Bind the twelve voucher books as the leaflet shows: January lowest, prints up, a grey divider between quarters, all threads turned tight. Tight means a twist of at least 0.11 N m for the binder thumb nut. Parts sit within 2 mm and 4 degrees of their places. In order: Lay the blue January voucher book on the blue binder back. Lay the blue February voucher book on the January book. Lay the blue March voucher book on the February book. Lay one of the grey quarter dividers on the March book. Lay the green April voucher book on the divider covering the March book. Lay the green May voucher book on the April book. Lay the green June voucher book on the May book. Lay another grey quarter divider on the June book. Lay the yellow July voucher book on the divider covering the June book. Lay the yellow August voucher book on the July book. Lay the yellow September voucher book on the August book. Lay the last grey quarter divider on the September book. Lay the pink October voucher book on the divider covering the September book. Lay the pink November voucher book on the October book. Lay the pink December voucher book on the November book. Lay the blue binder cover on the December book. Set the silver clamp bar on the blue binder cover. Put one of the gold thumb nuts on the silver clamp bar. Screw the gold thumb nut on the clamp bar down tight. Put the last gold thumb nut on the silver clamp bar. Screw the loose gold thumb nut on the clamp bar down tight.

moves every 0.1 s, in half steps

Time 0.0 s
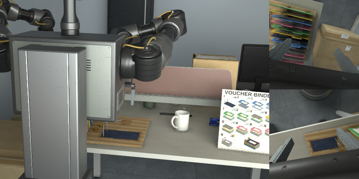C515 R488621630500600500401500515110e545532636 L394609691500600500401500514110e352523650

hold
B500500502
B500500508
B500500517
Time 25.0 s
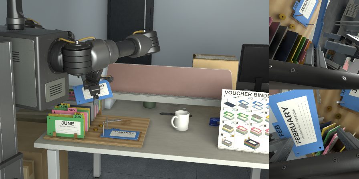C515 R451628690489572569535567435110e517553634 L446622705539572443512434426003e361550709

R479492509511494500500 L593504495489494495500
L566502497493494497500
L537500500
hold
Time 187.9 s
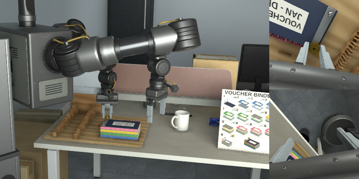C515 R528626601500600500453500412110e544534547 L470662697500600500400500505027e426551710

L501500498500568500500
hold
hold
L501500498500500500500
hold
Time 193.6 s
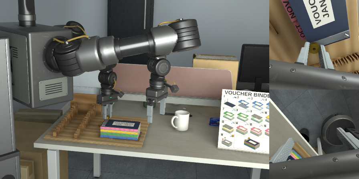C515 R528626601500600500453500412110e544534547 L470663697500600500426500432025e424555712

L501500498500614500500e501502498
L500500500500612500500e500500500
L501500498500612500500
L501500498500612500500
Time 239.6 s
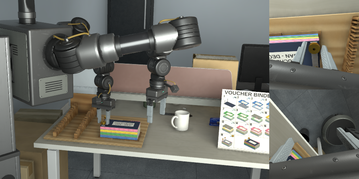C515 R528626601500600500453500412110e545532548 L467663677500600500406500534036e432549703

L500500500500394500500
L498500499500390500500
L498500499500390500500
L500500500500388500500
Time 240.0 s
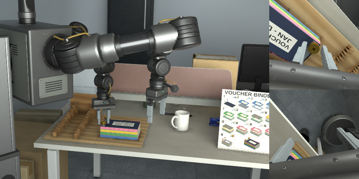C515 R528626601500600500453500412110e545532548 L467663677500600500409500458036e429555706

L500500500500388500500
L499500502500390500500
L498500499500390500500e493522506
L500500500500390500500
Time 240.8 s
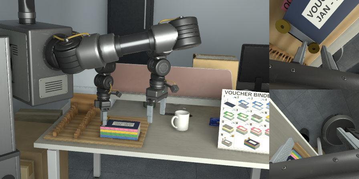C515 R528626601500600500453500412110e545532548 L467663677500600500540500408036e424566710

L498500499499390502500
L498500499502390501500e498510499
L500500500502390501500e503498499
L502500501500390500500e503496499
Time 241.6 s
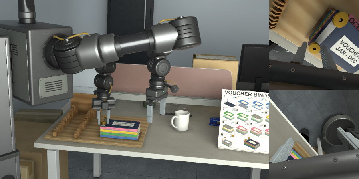C515 R528626601500600500453500412110e545532548 L467663677500600500596500529036e423569710

L500498500500390500500e503496499
L500500500499396502483e503498497
L500500500500434500500
hold
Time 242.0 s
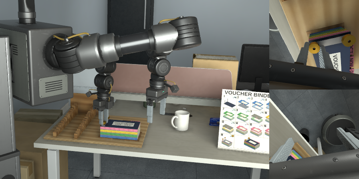C515 R528626601500600500453500412110e545532548 L467663677500600500556500583025e423569710

L498500499500504500500
L498500499500522500500
L498500499500554500500
L498500499500588500490e510476496
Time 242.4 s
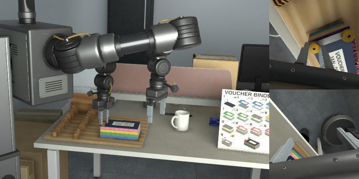C515 R528626601500600500453500412110e545532548 L467663677500600500575500566025e424568710

L498500499500606500500
L498500499500608500500
L498500499500608500500
L498500499500610500500e515470489
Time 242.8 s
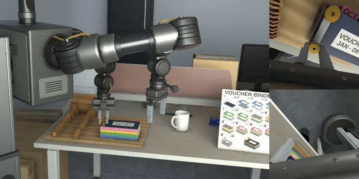C515 R528626601500600500453500412110e545532548 L467663677500600500600500497025e426563709

L500500500500610500500
L500500500500610500500
L500500500500608500500
L500500500500608500500
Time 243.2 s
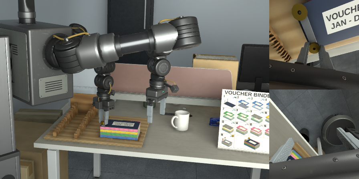C515 R528626601500600500453500412110e545532548 L467663677500600500570500428025e428557707

L500500500498610499500e512470488
Re500500500 L500500500498610499500
L500500500500610500500e504490495
Re501494503 L500500500500608500500
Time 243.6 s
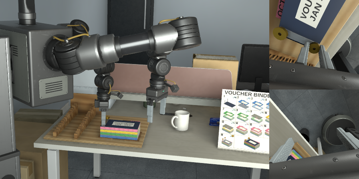C515 R528626601500600500453500412110e544532547 L467663677499600500500500400025e431552705

L500500500498608499500e496508505
L501500498498608499500
Re500500500 L501500498498608499500e496506505
L501500498498610499500e498500504
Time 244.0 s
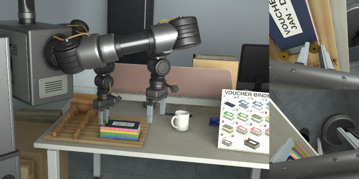C515 R528626601500600500453500412110e544532548 L467663677499600500432500427025e431552705

L501500498498610499500e498504506
L499500497498610499500e500500500
Re501504498 L499500497498610499500e497502503
L499500497498606499500
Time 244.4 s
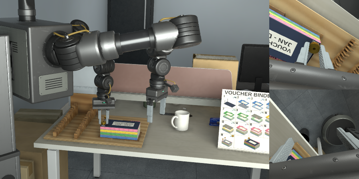C515 R528626601500600500453500412110e545531548 L467663677500600500400500495025e431552705

L499500497498590499500
L499500497500570500500
L499500497500540500500
hold
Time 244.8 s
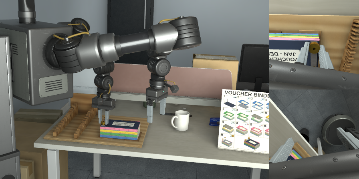C515 R528626601500600500453500412110e545532548 L467663677500600500406500535025e432550703

hold
hold
L499500497499500502517
hold
L498500499500500500500
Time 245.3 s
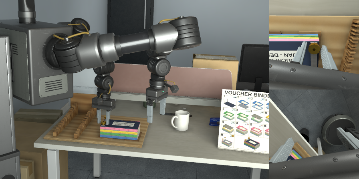C515 R528626601500600500453500412110e545532548 L467663677499600500406499535042e432550703

L499498502
L499488502
L499470502
L495446496
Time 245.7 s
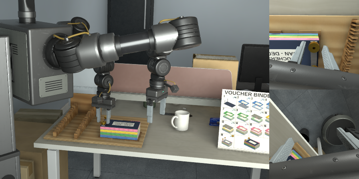C515 R528626601500600500453500412110e545532548 L467660677500600500406500535042e431548704

L484420487
L468410474
L447416461
L434426451
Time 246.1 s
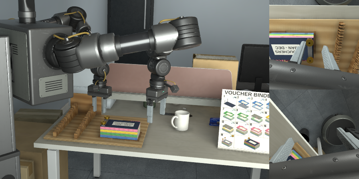C515 R528626601500600500453500412110e545532548 L461644672500600500406500535042e428535705

L433430448
L439440455
L454454466
L470472479
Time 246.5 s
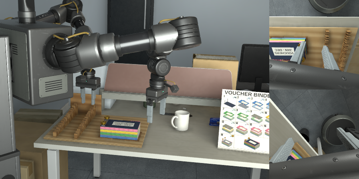C515 R528626601500600500453500412110e545532548 L450633664500600500406500535042e424524705

hold
hold
hold
L501500498
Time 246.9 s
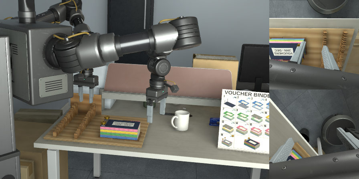C515 R528626601500600500453500412110e545532548 L448630662500600500406500535042e424523704

hold
hold
hold
hold
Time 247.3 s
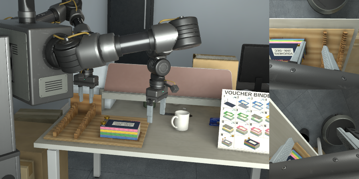C515 R528626601500600500453500412110e545532548 L448630662500600500406500535042e424523704

hold
hold
hold
hold
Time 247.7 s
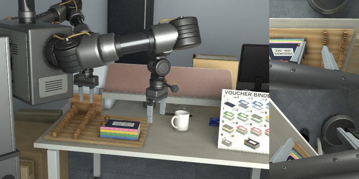C515 R528626601500600500453500412110e545532548 L448630662500600500406500535042e424523704

hold
hold
hold
hold
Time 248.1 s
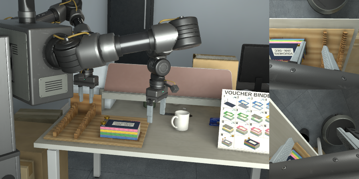C515 R528626601500600500453500412110e545532548 L448630662500600500406500535042e424523704

done
